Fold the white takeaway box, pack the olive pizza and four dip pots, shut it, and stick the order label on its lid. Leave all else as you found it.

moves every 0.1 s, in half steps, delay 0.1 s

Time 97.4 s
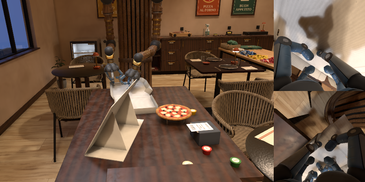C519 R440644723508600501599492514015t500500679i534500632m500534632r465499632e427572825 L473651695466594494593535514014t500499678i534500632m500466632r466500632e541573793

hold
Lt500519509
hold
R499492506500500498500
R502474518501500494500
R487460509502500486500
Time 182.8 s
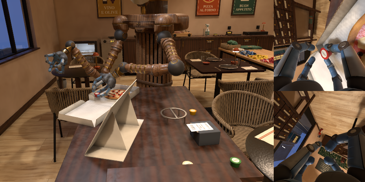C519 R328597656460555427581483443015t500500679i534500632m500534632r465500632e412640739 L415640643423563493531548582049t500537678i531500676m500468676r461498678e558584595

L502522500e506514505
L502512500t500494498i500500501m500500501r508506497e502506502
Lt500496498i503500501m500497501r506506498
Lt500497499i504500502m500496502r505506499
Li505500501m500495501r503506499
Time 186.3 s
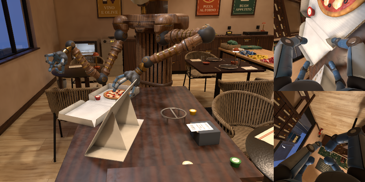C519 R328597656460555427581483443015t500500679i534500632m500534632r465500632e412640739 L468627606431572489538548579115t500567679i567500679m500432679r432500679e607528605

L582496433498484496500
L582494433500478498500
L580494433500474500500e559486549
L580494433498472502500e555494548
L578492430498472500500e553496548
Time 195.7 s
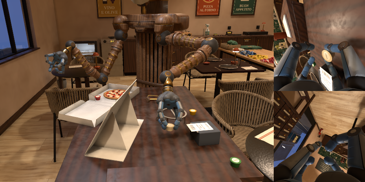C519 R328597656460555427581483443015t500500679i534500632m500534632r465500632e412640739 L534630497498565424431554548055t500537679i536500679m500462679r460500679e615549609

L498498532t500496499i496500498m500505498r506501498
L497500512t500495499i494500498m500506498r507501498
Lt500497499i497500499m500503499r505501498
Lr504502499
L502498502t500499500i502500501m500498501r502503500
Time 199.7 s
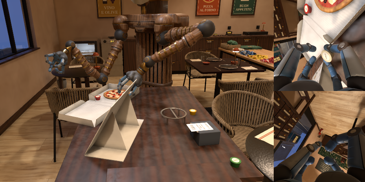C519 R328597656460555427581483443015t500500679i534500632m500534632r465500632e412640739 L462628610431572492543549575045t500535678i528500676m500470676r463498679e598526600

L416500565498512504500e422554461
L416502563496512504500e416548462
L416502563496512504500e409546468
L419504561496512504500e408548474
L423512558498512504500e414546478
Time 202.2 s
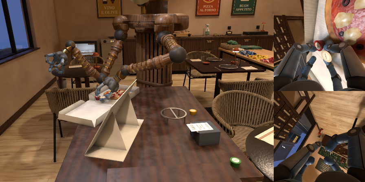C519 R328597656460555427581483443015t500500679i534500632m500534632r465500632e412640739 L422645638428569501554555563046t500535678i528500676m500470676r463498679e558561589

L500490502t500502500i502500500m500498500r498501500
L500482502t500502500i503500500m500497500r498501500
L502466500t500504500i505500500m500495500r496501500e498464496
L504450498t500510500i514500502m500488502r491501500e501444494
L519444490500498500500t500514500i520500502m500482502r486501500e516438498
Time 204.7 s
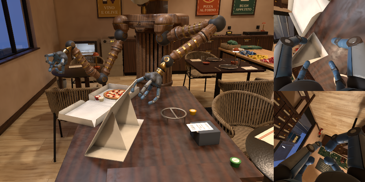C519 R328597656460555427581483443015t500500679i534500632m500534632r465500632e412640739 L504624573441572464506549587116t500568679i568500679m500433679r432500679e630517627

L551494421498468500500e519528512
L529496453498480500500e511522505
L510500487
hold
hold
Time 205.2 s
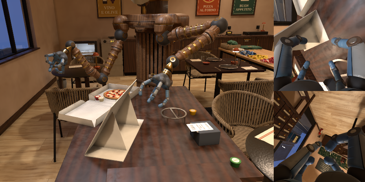C519 R328597656460555427581483443015t500500679i534500632m500534632r465500632e412640739 L514623560448571453491549586116t500568679i568500679m500433679r432500679e633520629

hold
hold
L498498504
hold
hold
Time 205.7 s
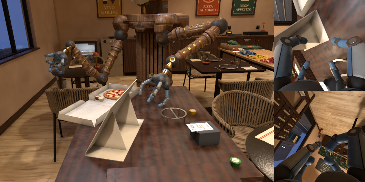C519 R328597656460555427581483443015t500500679i534500632m500534632r465500632e412640739 L513622560448571453491550586116t500568679i568500679m500433679r432500679e633520629

hold
L520498464500484500500
L541494424498470502500
L548494409498464502500e506532497
L548492409498464502500e497526490
L550492413498464502500e497526490
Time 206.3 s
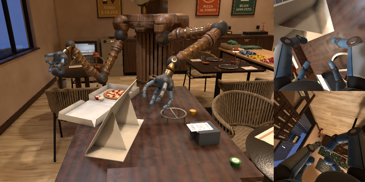C519 R328597656460555427581483443015t500500679i534500632m500534632r465500632e412640739 L522621544458571443472550582116t500568679i568500679m500433679r432500679e634526628

L556492416496466500500e497528490
L563492423494468499500e502528496
L570490429494470501500e504526500
L580490436492470501500e513526510
L585488441492472501500e511524509
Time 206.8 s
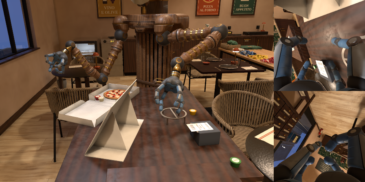C519 R328597655460555427581483443015t500500679i534500632m500534632r465500632e412640739 L540619521476568431449552569116t500568679i568500679m500433679r432500679e635532628

L585490443492474501500e511524509
L585490443492474499500e509524507
L585490443492474499500e504520502
L585490443490474499500e502520500
L585488443490474499500e498522496
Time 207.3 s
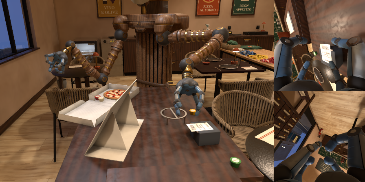C519 R328597656460555427581483443015t500500679i534500632m500534632r465500632e411640739 L564616505494563423434555550116t500568679i568500679m500433679r432500679e637537630

L585488443492474501500e497522494
L579494440492474501500e489520487
Re500500500 L572498436494478499500e482522478
L557502426494484499500e473524469
Re504494502 L545508419496488500500e462522458
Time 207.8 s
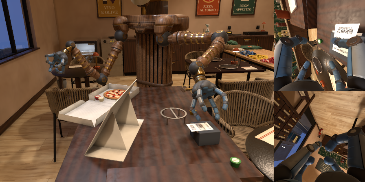C519 R328597655460555427581483443015t500500679i534500632m500534632r465500632e411640738 L587614487511559420424557531116t500568679i568500679m500433679r432500679e633542625

L530522413e450528446
L518526407e440530443
L514542413e434540442
L511552423e433544448
L509562439e436552457
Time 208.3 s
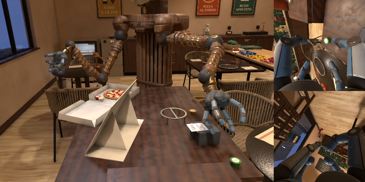C519 R328597655460555427581483443015t500500679i534500632m500534632r465500632e412640739 L595622462514559420423557528116t500568679i568500679m500433679r432500679e617551611

L505568452e440556463
L501548472e457540475
L499522488e479522492
L498502498e492510497
L498500502498500500500e496506498
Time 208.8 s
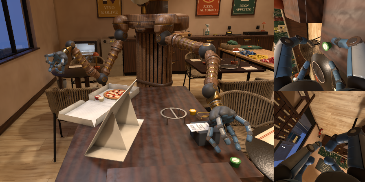C519 R328597655460555427581483443015t500500679i534500632m500534632r465500632e412640739 L596634453514558420423558528116t500568679i568500679m500433679r432500679e608559605

Le496498498
hold
hold
L502518478t500497500i497500500m500503500r503500500
L505538452t500492500i492500500m500509500r508500500
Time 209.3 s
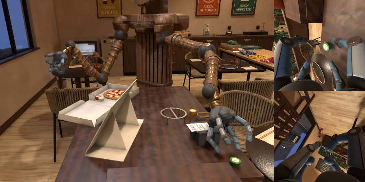C519 R328597656460555427581483443015t500500679i534500632m500534632r465500632e412640739 L596636451514558420423558527115t500567679i567500679m500433679r433500679e605560604

L504542448t500488500i488500500m500512500r512500500
L507528458t500488500i488500500m500512500r512500500
L507514477t500488500i488500500m500513500r512500500
L503508490t500488500i488500500m500513500r513500500
L502502496t500488500i488500500m500513500r513500500
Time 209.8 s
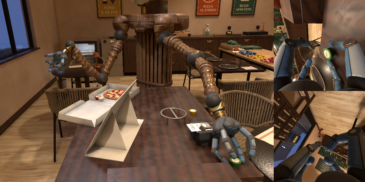C519 R328597655460555427581483443015t500500679i534500632m500534632r465500632e412640739 L598643441514558420423558528079t500549679i550500679m500451679r450500679e586570597

L498502500t500488500i488500500m500513500r513500500
L498502502t500496500i495500500m500502500r504500500
Lt500497499i495500498m500505498r505500498
Lt500495497i493500496m500508496r509502495
Lt500493497i491500496m500511495r511502495
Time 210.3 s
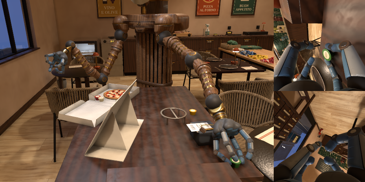C519 R328597656460555427581483443015t500500679i534500632m500534632r465500632e412640739 L598644441514558420423558528060t500540679i539500678m500461678r459499679e585571596

Lm500508497r509502497
Lt500494498i495500499m500505499r508503498
Lt500494498
Lt500493498i497500500m500502500r507505498
Lm500502500r508506498
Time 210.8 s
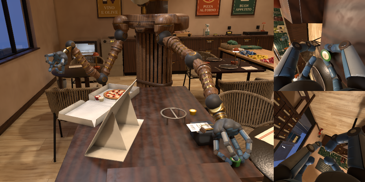C519 R328597656460555427581483443015t500500679i534500632m500534632r465500632e412640739 L598644440514558420423558527046t500537677i531500675m500471675r463497677e585571596

hold
hold
hold
hold
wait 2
L499488506r508507497
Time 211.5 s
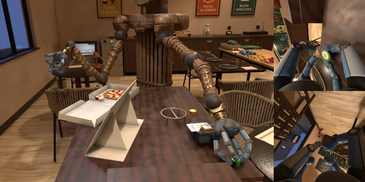C519 R328597655460555427581483443015t500500679i534500632m500534632r465500632e412640739 L598644440514558420423558527044t500537678i529500675m500473675r463497678e585571596

L499474510
L497458524
L494448536e576438521
L495440544e576434523
L488438555502502500500e579438533
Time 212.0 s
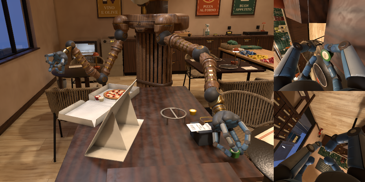C519 R328597656460555427581483443015t500500679i534500632m500534632r465500632e412640739 L597632447515557419423558527044t500537678i529500675m500473675r463497678e601558601

L482440568504504500500e578436537
L477448580508508503500r508508498e575434545
Re502500500 L472460587510510503500e567440546
L470466589510510501500e559444547
L468468589510512501500e550448542
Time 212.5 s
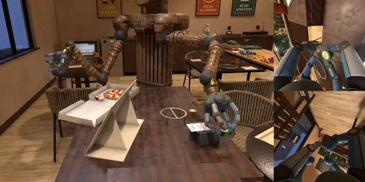C519 R328597656460555427581483443015t500500679i534500632m500534632r465500632e412640739 L590620468510561422425556535044t500537678i529500675m500473675r463498679e621542614

L460474586508512501500e542452541
L450484583506512501500e532464534
L441492578506512501500e525476527
L437498575506514501500e520480522
L433500575504514500500e516482520
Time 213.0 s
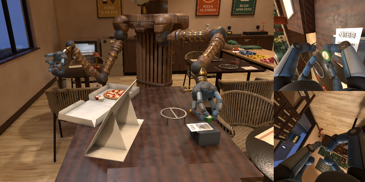C519 R328597656460555427581483443015t500500679i534500632m500534632r465500632e412640739 L576616489501565424429554546044t500537678i529500675m500473675r462498679e631533623

L431500575504514500500e514486518
L434498571504512500500e511490513
L444498564504510502500e509492511
L463500542502508500500
L482500518
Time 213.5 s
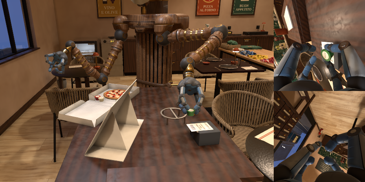C519 R328597656460555427581483443015t500500679i534500632m500534632r465500632e412640739 L561615506494566426434553553044t500537678i529500675m500473675r462498679e634531627

L493502505502502500500
hold
hold
L495500508500502500500
L464504530502512500500
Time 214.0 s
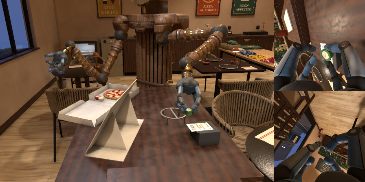C519 R328597655460555427581483443015t500500679i534500632m500534632r465500632e412640739 L559616507493567426435553555044t500537678i529500675m500473675r462498679e634531627

L431510555502522500500e502496502
L418510565502526500500e496494498
L418512565502528498500e494490495
L420512567504528498500r509507496e493492493
L425510572504528500500e494492495
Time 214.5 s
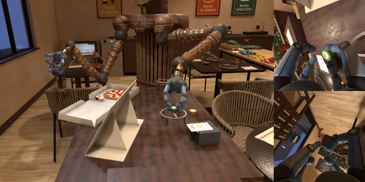C519 R328597656460555427581483443015t500500679i534500632m500534632r465500632e412640739 L538619523476569432450552569044t500537678i529500675m500473675r462498679e633530627

L433508579502532500500e498484502
L440508584502534500500e501480506
L448510589504534500500e505476511
L451508593502536498500e503470510
L453508595502538498500e499466508
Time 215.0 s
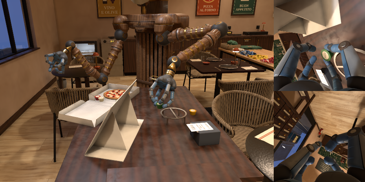C519 R328597656460555427581483443015t500500679i534500632m500534632r465500632e412640739 L521621546457570443474551582044t500537678i529500675m500473675r463498678e634525629

L453508595504536498500e492464501
L451508593504536500500e486464496
L450508591502536500500e479464490
L444508586502534498500
L439508582502532498500
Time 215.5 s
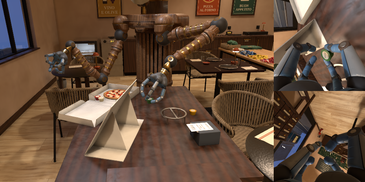C519 R328597656460555427581483443015t500500679i534500632m500534632r465500632e412640739 L506623571442572461503550587044t500537678i529500675m500473675r463498678e630518627

L431510579502530498500
L425508574502528500500
L424508572502528500500e445498452
L422508572502528498500e439496449
L422508572500526498500e433500448
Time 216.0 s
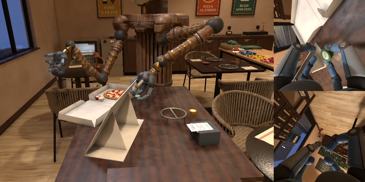C519 R328597656460555427581483443015t500500679i534500632m500534632r465500632e412640739 L485625591435573478527549583044t500537678i529500675m500473675r463498678e618519615

L422508572500526500500e427500448
L422506570500528500500
L422506570500528500500
L420506569500530500500
L420502569500530502500
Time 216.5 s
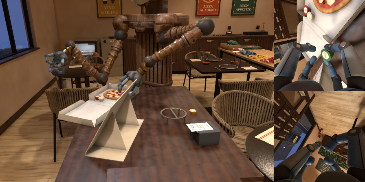C519 R328597656460555427581483443015t500500679i534500632m500534632r465500632e412640739 L463627611432573496548549573044t500537678i529500675m500473675r463498678e597520602

L420502567500530502500e400486463
L420504567500530502500e389480467
L424510564500528502500e388488473
L429520556500526502500e398506476
L439538545500520500500e416534477
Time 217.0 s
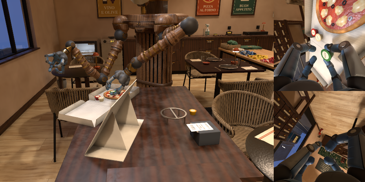C519 R328597656460555427581483443015t500500679i534500632m500534632r465500632e412640739 L439631629432572515566550556044t500537678i529500675m500473675r463498678e569518593

L452556533500512500500e436560479
L474556519e468566484
L493548507500502500500
L504534502
L502520500
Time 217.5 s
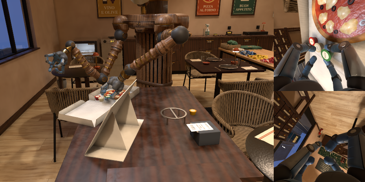C519 R328597656460555427581483443015t500500679i534500632m500534632r465500632e412640739 L434643633433572519568550554044t500537678i529500675m500473675r463498678e560532589

L502510500
hold
hold
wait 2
L500502500
hold
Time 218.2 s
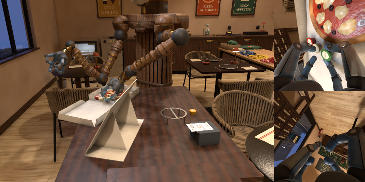C519 R328597656460555427581483443015t500500679i534500632m500534632r465500632e412640739 L434644633433572518568550554044t500537678i529500675m500473675r463498678e560534589

L502502500
hold
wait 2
L500504502t500497499r504504499
Lt500501500r501500500
Li501500500m500499500r499500500
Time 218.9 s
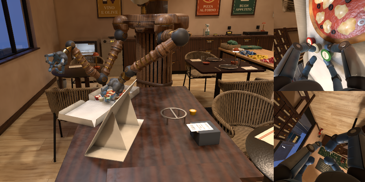C519 R328597656460555427581483443015t500500679i534500632m500534632r465500632e412640739 L434645633433572518568550554045t500538678i529500675m500473675r462498679e560534589

L502496500t500501500i502500500m500498500r499500500
L502490502t500502499i503500500m500497500r498501499
L502482502i504500500m500496500r497501499
L500466502t500510500i513500502m500485502r490502500
L500450500t500513501i517500503m500481503r487502501
